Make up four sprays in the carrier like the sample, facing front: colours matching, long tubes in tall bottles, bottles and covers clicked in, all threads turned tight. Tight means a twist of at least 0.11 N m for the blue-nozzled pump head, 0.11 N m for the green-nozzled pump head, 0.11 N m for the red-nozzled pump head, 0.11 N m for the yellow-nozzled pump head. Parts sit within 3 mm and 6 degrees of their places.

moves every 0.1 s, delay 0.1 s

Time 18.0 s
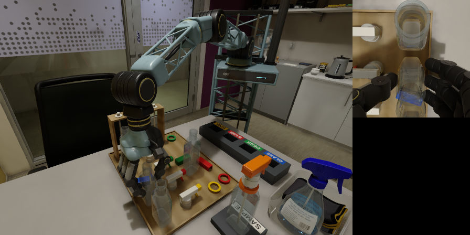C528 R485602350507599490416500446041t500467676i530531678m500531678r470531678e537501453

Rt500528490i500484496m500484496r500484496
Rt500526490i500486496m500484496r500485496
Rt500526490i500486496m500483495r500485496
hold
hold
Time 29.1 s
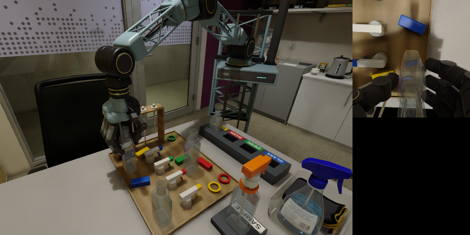C528 R462592383500600500417500444034t500471675i530528677m500529678r470527677e528481469

Ri500486496m500484495r500486496
Rt500524491m500484496
hold
hold
R502481501
R507463503
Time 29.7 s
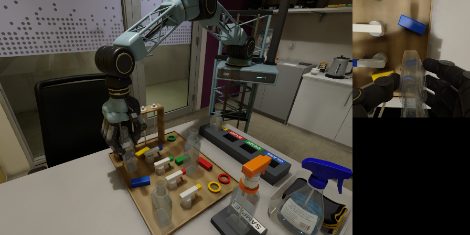C528 R462590383500600500417500444032t500473674i530526677m500528678r470526677e528480469

R520455508
R535462514
R548473518
R556483521
R560494522
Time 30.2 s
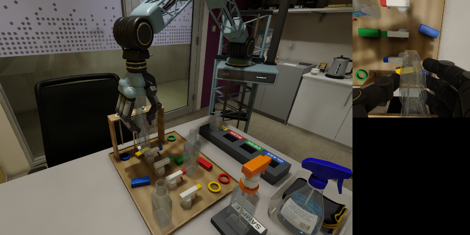C528 R482573391500600499417499444032t500473674i530526677m500528678r470526677e541455478

R561500522
R561503523e528467516
R561503523e527470516
R560504523e528473514
R561504522e529476513
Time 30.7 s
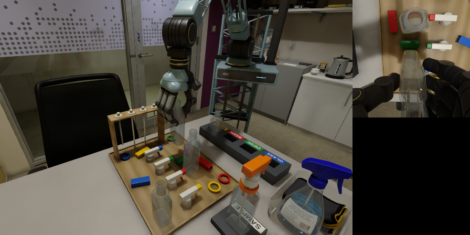C528 R513574403500600499417499444032t500473674i530526677m500528678r470526677e557436487

R561504522e529478513
R560504523e528480513
R560504523e528481512
R560504523501500500500e528483511
R560504523
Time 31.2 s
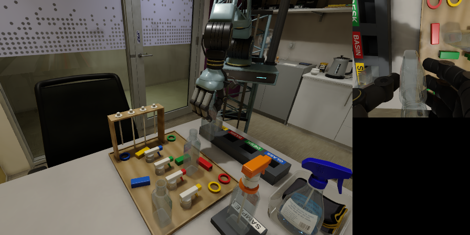C528 R545577416499600499417499444032t500473674i530526677m500528678r470526677e572426494

R558504522
R551503519
R540502515
R523501509
hold
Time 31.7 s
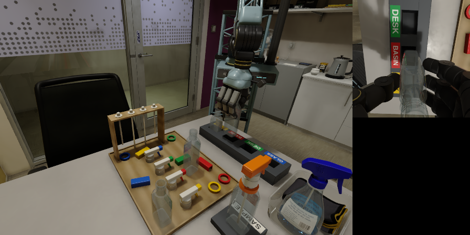C528 R569578425499600500417499444032t500473674i530526677m500528678r470526677e583420499

hold
hold
R502503498499500501500
R503507497499500503500
R503509498499500502500
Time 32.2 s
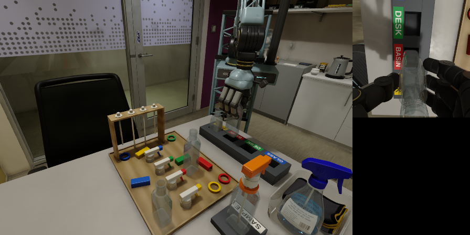C528 R569579425498600499417498444033t500472674i530527677m500529678r470526677e584421498

R501510500
R499510501
R500512500m500483494
R501515499
R500519500
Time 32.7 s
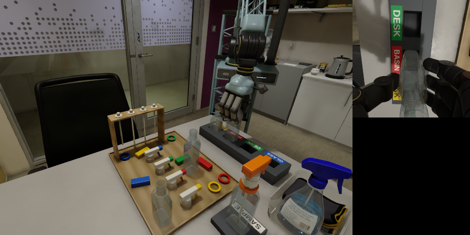C528 R570586424497600498417497444033t500472675i530527677m500529678r470526677e584423493

R500519500
R500518500
R500514501
R499512500
R500512500m500484496
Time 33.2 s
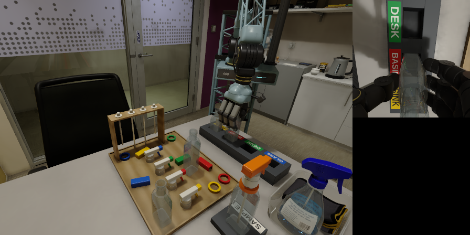C528 R569593424497600498417497444033t500472674i530527677m500529677r470527677e582427488

R500513500
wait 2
R500509499
R500506499
R501505499
R501504499
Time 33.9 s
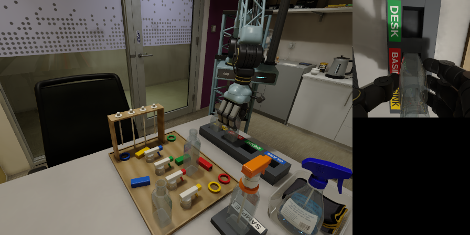C528 R569593425497600498417497444033t500472674i530527677m500529677r470527677e582427488

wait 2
R501501499t500513496i500493498m500492498r500493498
R501499499t500500499i500499500m500499500r500499500
R501499499t500499500i500501500m500501500r500501500
hold
Rt500500499i500501500m500501500r500501500
R500498499t500499500i500501500m500501500r500501500
R500494499t500496500i500505500m500505500r500505500
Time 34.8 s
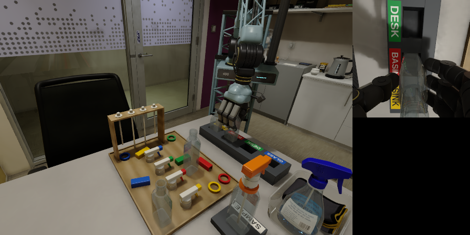C528 R569593425497600498417497444038t500469674i530529677m500531678r470530678e583426488

R500489500t500493501i500506500r500507500
R500483500t500492501m500503500r500507500
R500481500t500495501m500501500r500503500
R500487500t500498501
R500495500
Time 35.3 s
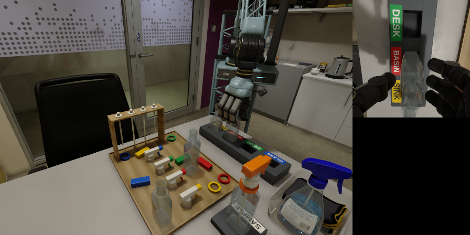C528 R569585424497600498417497444050t500462675i530535678m500535678r470536678e584423494

hold
hold
R499481500500499501500t500498500i500503500m500503500r500502500
R496463497500497500500t500496500i500504500m500504500r500503500
R490450491500490500500
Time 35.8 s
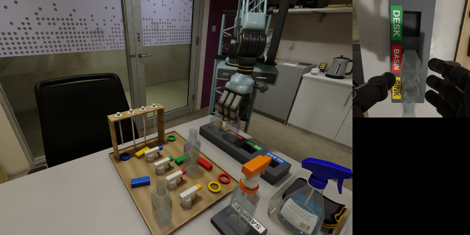C528 R569577424497600498418496442052t500461676i530537678m500537678r470537678e585420499

R481452484501481500500
R472463475501472499500e482500510
R465476470501465499500r500501500e471508497
R459491467501461499500
R458500465500460499500
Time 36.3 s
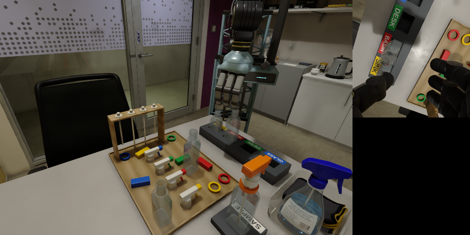C528 R554561411499600498458498409057t500459676i530539678m500539678r470539678e575421502

R458506464500459499500
R457509464500458500500
R457510463500458500500
R458509463500458500500
R459509465500459501500
